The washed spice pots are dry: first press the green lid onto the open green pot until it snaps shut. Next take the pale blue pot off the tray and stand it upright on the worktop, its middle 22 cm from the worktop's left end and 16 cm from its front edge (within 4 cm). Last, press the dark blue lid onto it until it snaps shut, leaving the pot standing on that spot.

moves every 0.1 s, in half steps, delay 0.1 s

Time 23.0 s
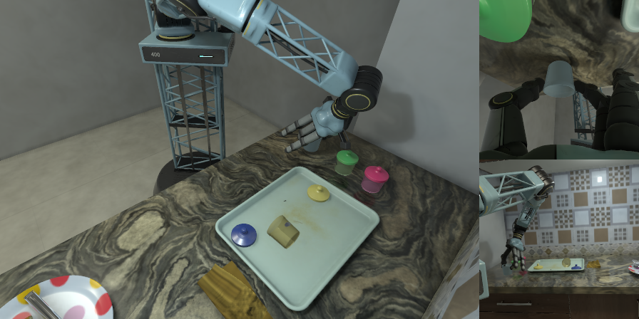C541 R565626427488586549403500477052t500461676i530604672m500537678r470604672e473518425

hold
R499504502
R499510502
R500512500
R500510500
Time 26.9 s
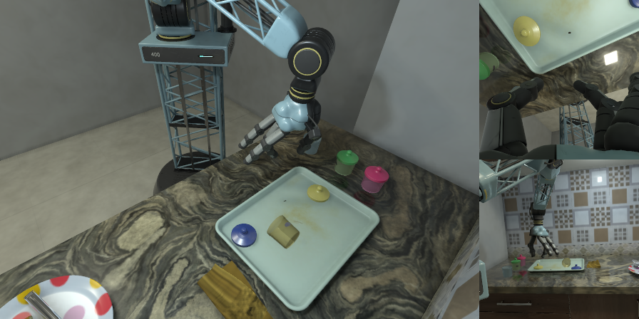C541 R530611386498600507402499480055t500459676i530624657m500537678r470624657e439489430

R429498429476504497500t500505500m500496500e461470516
R431500430474504495500t500505500m500495500e464468519
R433500431474502495500t500505500e463472517
R433504433474502495500t500505500m500495500e469476516
R441508436473502494500t500505500m500496500
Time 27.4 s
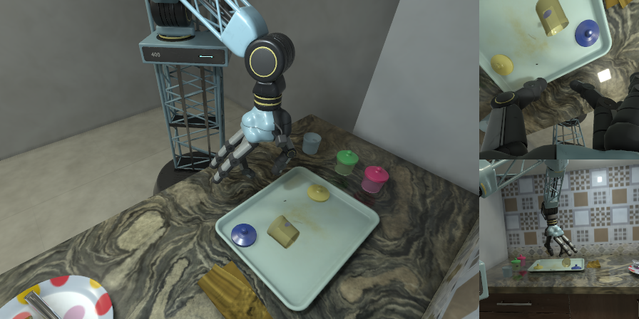C541 R511611366502599485402499483041t500466676i530624657m500530678r470624657e429482434

R450520441475502494500t500505500
R458528440483502496500t500503499i500499501m500496499r500499501
R470536450489502498500t500501500i500501500m500499500r500501500
R487534468491502499500t500501500i500500501m500497500r500500501
R500520488t500504499i500496504m500494498r500496504
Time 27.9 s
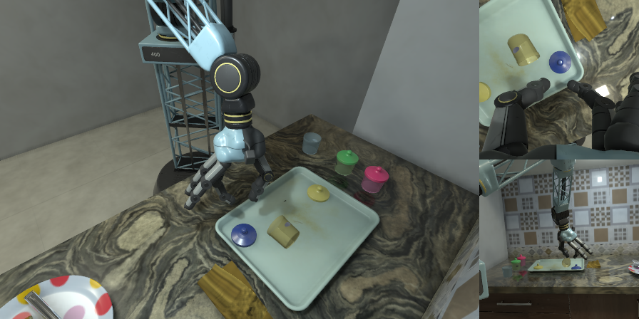C541 R499618350505595470401500484032t500471675i530625656m500526678r470625656e426485433

Rt500501500i500499501m500499500r500499501
R500500500497500501500m500503501
Rt500499501
Rm500501501
R503510488i500501499m500499500r500501499
